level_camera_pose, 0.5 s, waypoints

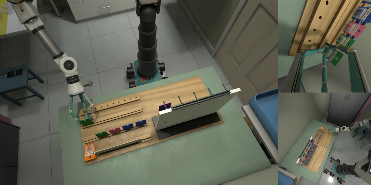R -308 837 263, 20 67 -72, 17 -75 -64, 27, tips 0 -9 200, 23 12 200, -22 12 200. Base. Camera 889, -3 90 44, 100 4 0
R423709316520567428517425436027t500500500i500500500m500500500 B500500500

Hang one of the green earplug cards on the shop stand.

R439703318520565427518424437023i497499499m503499499
